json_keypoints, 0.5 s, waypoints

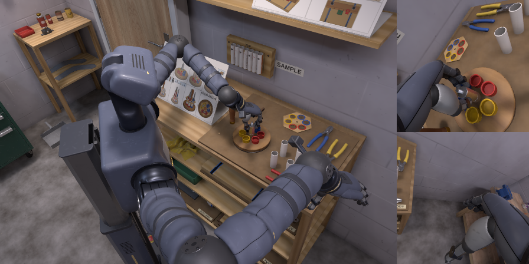R 504 -328 306, 0 0 -100, 100 0 0, 96, tips 15 -12 123, 21 106 124, 4 106 125, -13 107 122, -28 104 102. L 509 200 94, 0 1 -100, -100 -5 0, 17, tips 15 -31 124, 24 -63 126, 6 -62 125, -10 -40 58, -21 -40 53. Base. Camera 113 -656 1004, 13 70 -70, 96 -27 -9
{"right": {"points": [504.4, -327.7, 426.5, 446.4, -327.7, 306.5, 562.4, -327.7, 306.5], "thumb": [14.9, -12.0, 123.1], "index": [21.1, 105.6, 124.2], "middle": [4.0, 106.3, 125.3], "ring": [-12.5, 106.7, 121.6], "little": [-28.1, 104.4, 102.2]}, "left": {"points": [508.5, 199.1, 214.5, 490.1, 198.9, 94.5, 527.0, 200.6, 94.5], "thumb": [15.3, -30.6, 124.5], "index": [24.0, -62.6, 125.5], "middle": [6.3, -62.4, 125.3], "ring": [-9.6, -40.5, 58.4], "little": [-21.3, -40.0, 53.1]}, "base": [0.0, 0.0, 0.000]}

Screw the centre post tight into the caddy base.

{"right": {"points": [504.7, -328.1, 425.8, 446.7, -328.1, 305.8, 562.7, -328.1, 305.8]}, "left": {"points": [507.1, 199.2, 214.0, 499.4, 206.6, 93.9, 515.8, 191.9, 94.0], "thumb": [16.3, -46.6, 119.5], "index": [23.0, -53.6, 122.5], "middle": [6.3, -54.4, 122.2], "ring": [-10.6, -42.0, 56.6], "little": [-21.4, -41.5, 51.5]}, "base": [0.2, 0.0, 0.000]}
